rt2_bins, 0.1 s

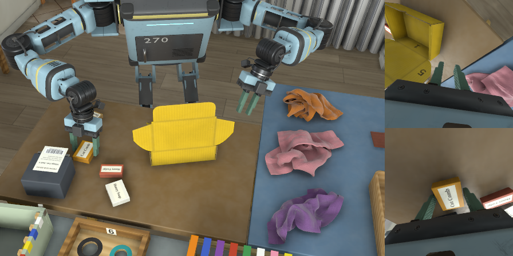R 540 -318 18, 22 -8 -97, 39 92 2, 67. L 524 214 136, 32 -38 -87, -4 91 -41, 26. Camera 1501 -100 1033, -71 10 -70, 12 99 2

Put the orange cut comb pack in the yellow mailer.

0 128 128 128 127 128 128 108 128 128 128 128 128 128 195
